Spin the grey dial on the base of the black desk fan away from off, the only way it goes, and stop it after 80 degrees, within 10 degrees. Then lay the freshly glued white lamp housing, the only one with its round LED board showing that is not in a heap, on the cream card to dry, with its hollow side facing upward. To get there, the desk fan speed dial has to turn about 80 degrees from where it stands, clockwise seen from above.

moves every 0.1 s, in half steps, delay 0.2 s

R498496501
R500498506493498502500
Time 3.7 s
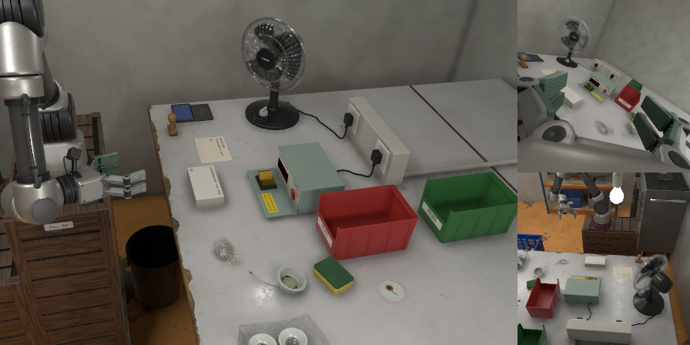C537 R437693497575512566567483428112

R504502514482494505500
R508504521472488508500
R511506526465484512500
R516508532456482514500
R518508539448478512500
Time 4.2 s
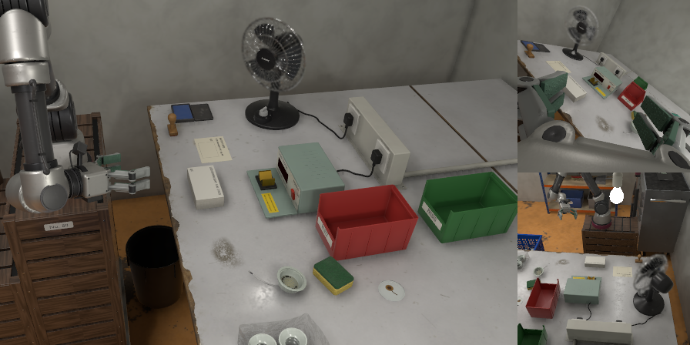C537 R438694500570525567572476434112

R519508541443474510500
R521510542443472508500
R521510542444472504500
R523510542444470500500
R522508544445468494500
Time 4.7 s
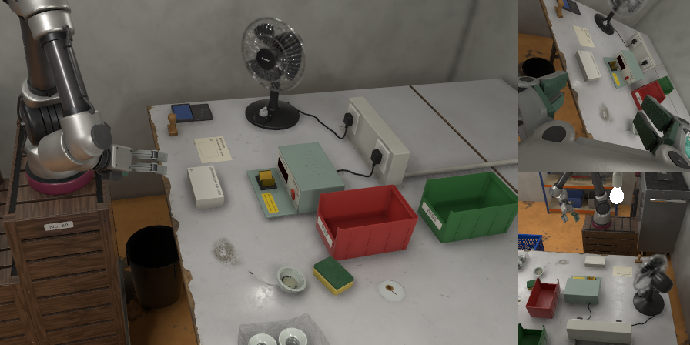C537 R444697509552561560585460467112

R524508547446466492500
R524508547449466489500
R527510550450464487500
R529510550453462484500
R530510553456460480494
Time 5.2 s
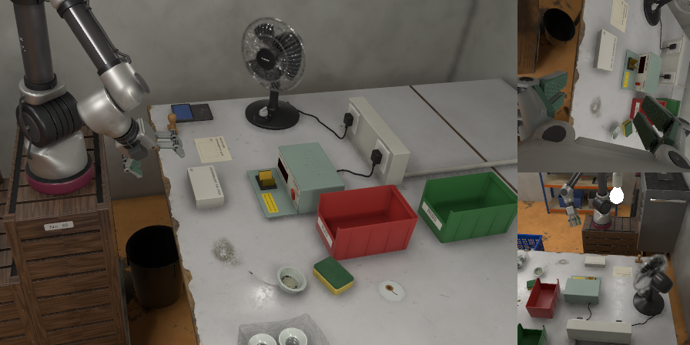C537 R452700521541582540585450515112

R530510555458460479500
R531510557459458477489
R534512560461458476500
R535514563463456476494
R537514565463454476500
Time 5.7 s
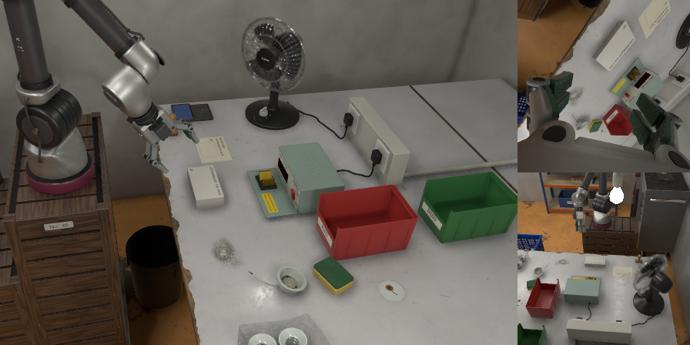C537 R461704535545587521562453563101

R538514570465454477494
R536512567469458478500
R532512562474464482500
R528510554477468485500
R532510562475466484493
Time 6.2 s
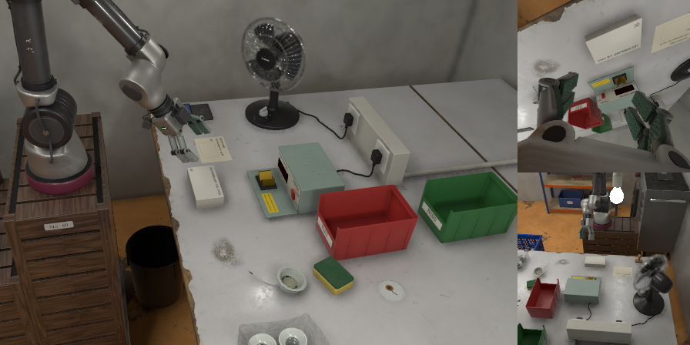C537 R471708552555582515523468592089

R540512575470460481500
R547514587465456477493
R550516590463454476500
R551518595466454475493
R552520597469454472500
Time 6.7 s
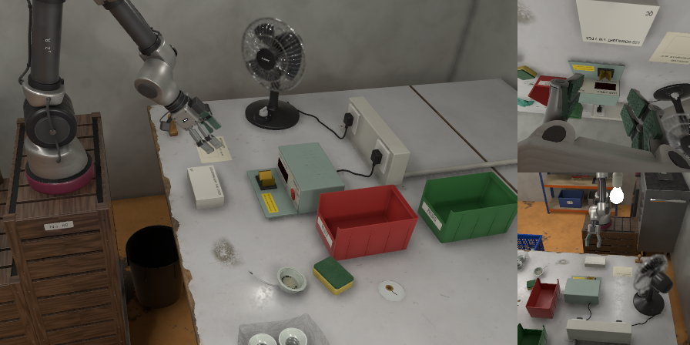C537 R482713570563576514486493599074

R555522602473452471492
R554522604478452470500
R554524604485454473493
R554524604493456475500
R553526603502454480500
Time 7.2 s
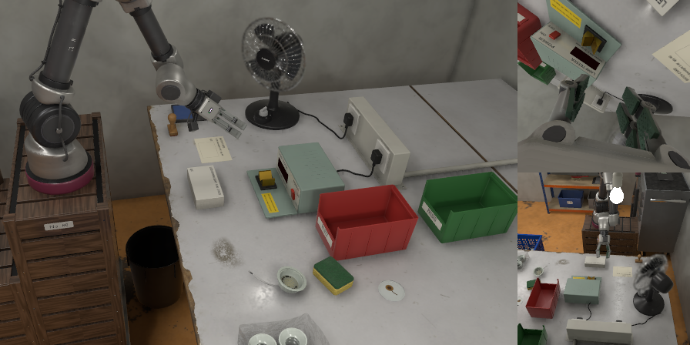C537 R496719595573564524450525583055

R550528605511454484500
R550530605519454491500
R548530604525452499500
R544530603529450507500
R541532602529448515500
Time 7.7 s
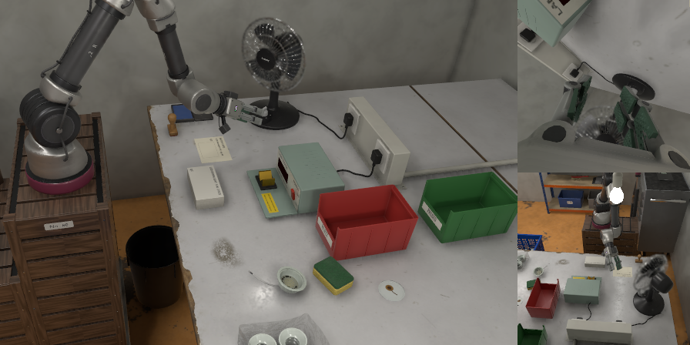C537 R510726623565551556426530560052

R537534599525444520500
R535534594518442522500
R527534585508442521500
R519534577497444518500
R512532558490454514500
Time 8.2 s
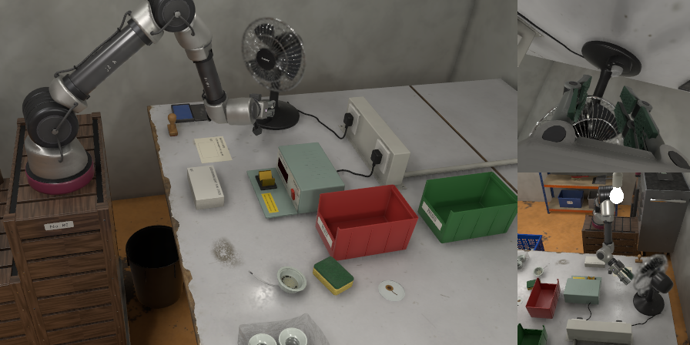C537 R520734650524543587403508522052

R506526537488466507500
R503516518491480503500
hold
hold
hold
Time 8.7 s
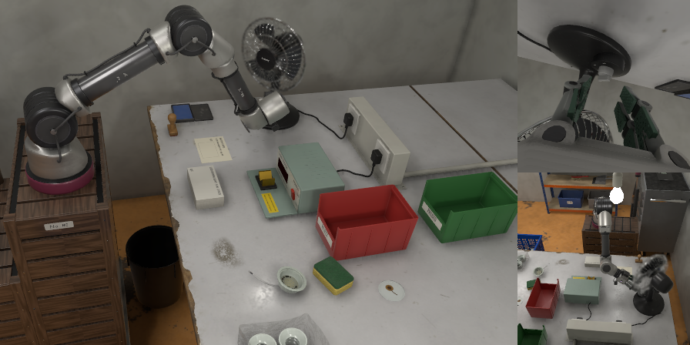C537 R521741662492550586400500491052

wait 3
R498496499
hold
hold
R498506512
R498516527
R496526543
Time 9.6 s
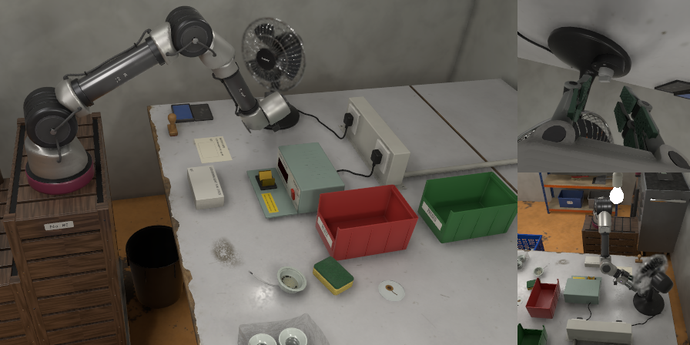C537 R522741662492550586400500491052

R496524547
R496522543
R497514530
R498508514
hold
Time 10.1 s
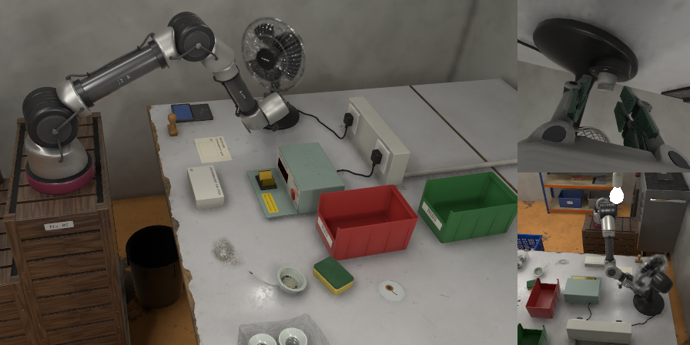C537 R521747672492550586400500491052

hold
R498496499500500500464
hold
R498496499
hold
hold
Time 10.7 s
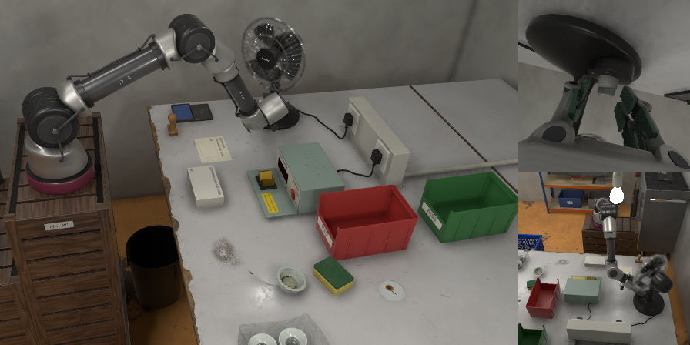C537 R521748674492550586400500491052

R498496499
hold
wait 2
R498496499500506500500
R498496499500514500500
R498496501500526500500
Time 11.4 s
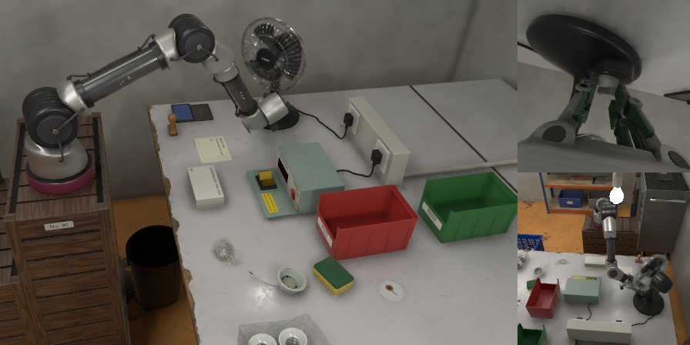C537 R521748673492550586400500491031

R498496501500534500500
R498496501500538500500
R498496501500538500500
R498496501500540500500
R498496501500540500500
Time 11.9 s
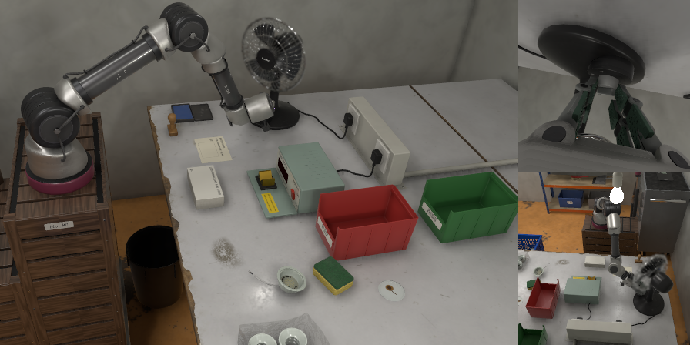C537 R521748673512550586401500514031

R498496501500540500500
R498496501500538500500
R498496501500538500500
R498496501500540500500
R498496501500540500500
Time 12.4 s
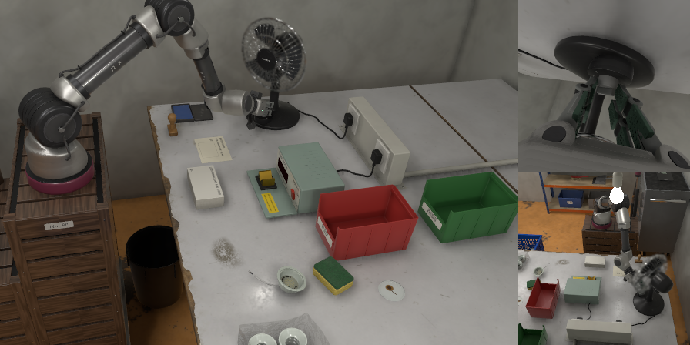C537 R521748673542550576412500548031

R498496501502540501500
R498496501502538501500
R498496501502538501500
R498496501502538501500
R498496501502540501500
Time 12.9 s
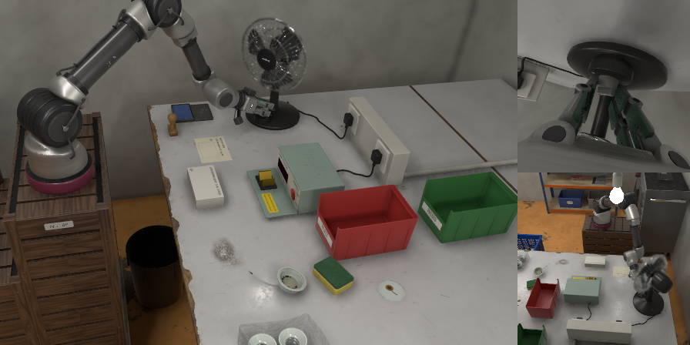C537 R521748673566550556435501576031

R498496501502538501500
R498496501504536501500
R498496501504528501500
R498496501504520501500
hold
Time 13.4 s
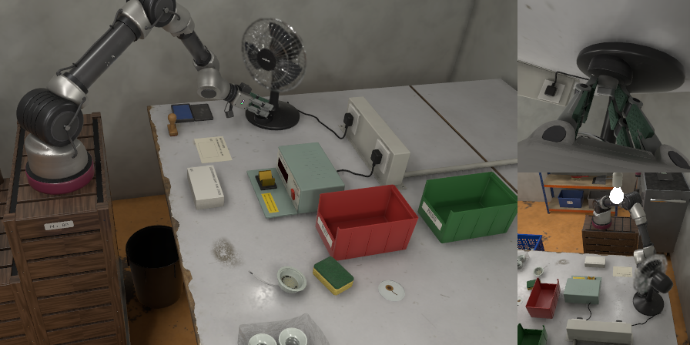C537 R521748673581550530465502594031

hold
hold
hold
hold
hold
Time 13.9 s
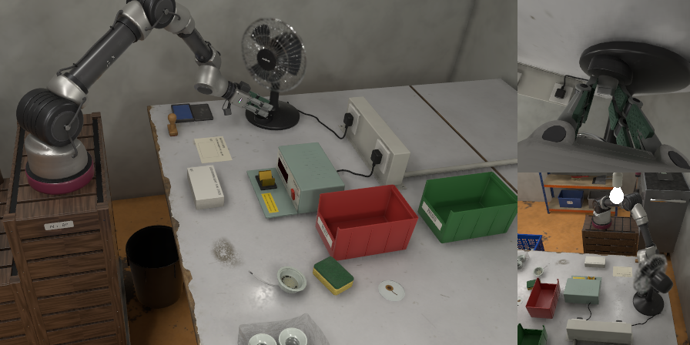C537 R521748674584550522474501596031

hold
hold
hold
hold
hold
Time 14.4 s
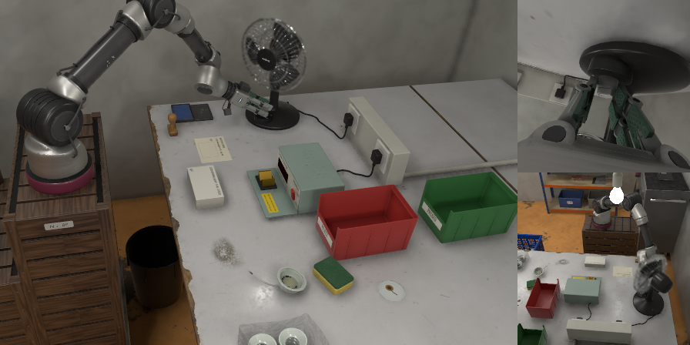C537 R521748674584550522474501596031

hold
hold
hold
hold
hold
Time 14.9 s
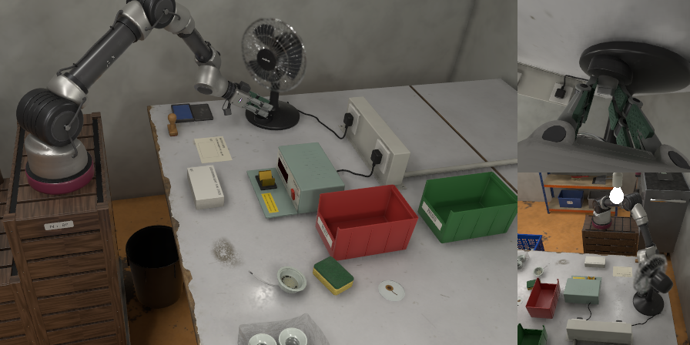C537 R521748674584550522474501596031

hold
hold
hold
hold
hold
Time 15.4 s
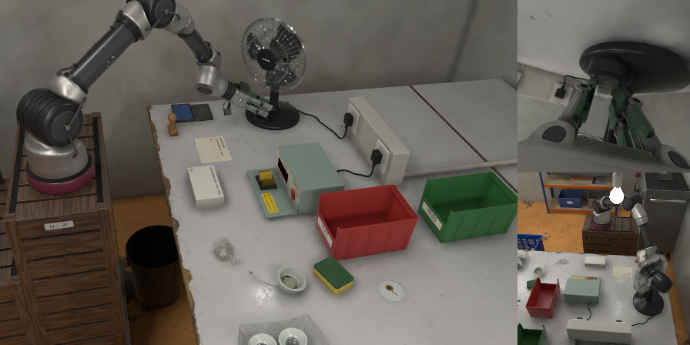C537 R521748674584550522474501596031

hold
hold
hold
hold
hold
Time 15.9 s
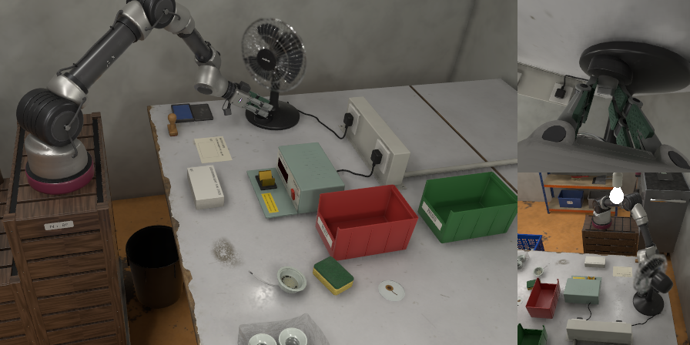C537 R521748674584550522474501596031

hold
hold
hold
hold
hold
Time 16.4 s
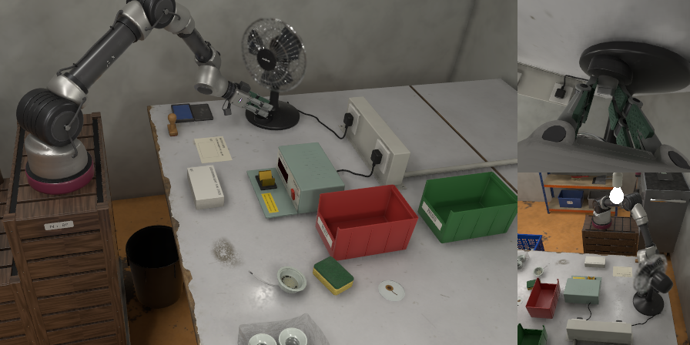C537 R521748674584550522474501596031

hold
hold
hold
hold
hold
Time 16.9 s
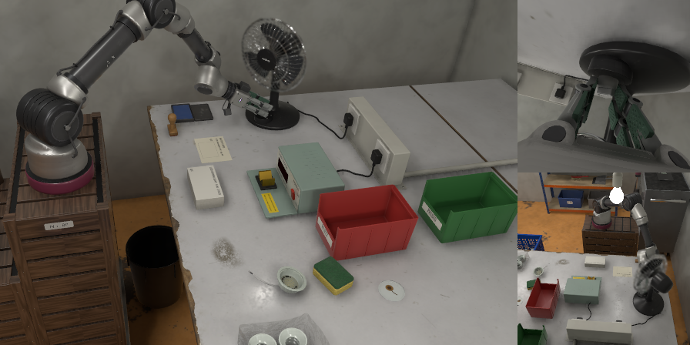C537 R521748674584550522474501596031

hold
hold
hold
hold
hold
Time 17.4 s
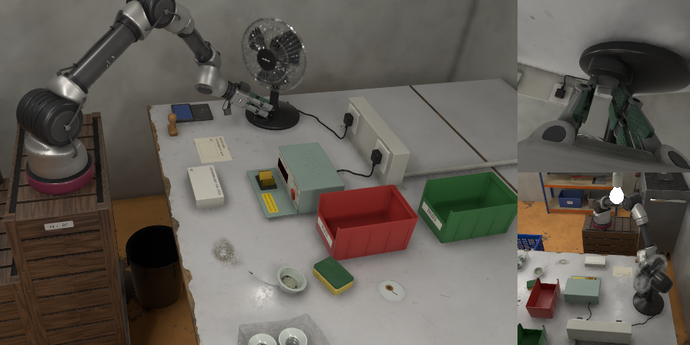C537 R521748674584550522474501596031

hold
hold
hold
hold
hold
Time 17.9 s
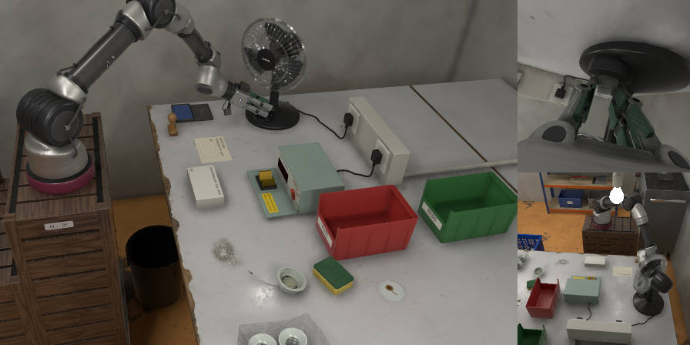C537 R521748674584550522474501596031

hold
hold
hold
hold
hold
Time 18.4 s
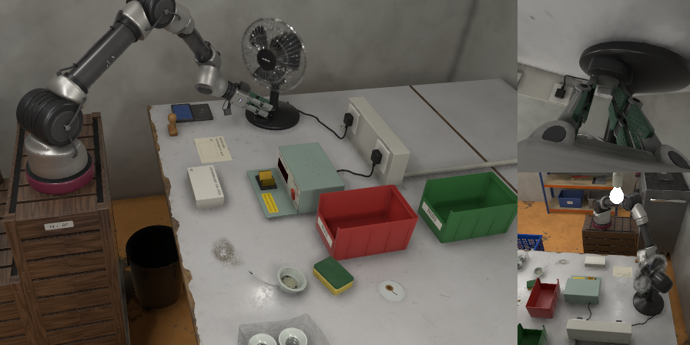C537 R521748674584550522474501596031

hold
hold
R498496501502500501519
hold
hold
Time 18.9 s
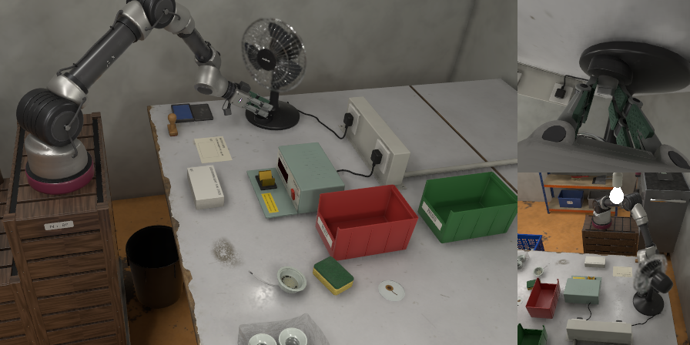C537 R521748674584550522474501596031

hold
hold
hold
R493492494
R477484487
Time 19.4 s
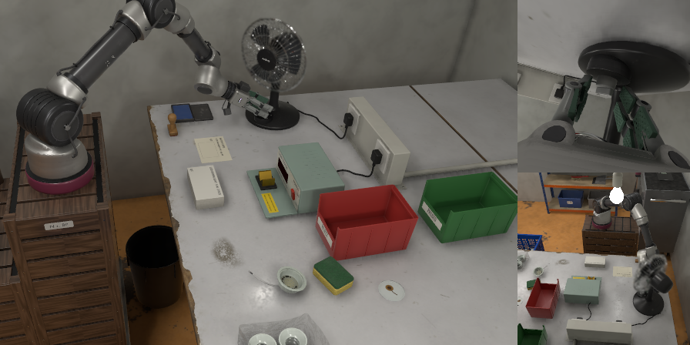C537 R520748674584550523474500596050

R462474468
R451466440
R455464412500504500500
R463468395499506502500
R476476386496506505500
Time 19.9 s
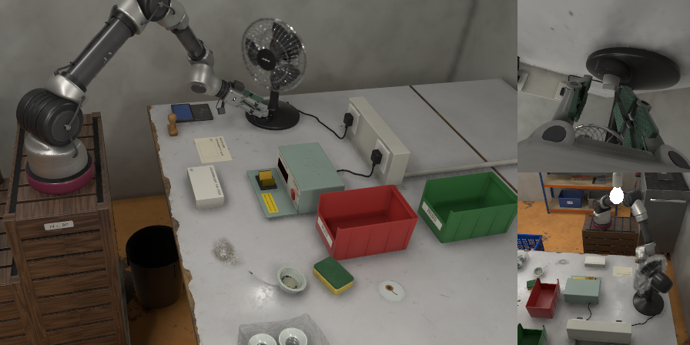C537 R514744668583550523473500596050

R484480380495506509500
R490486380495508511500
R494488379494508513500
R499490379492508514504
R501492377492508514500
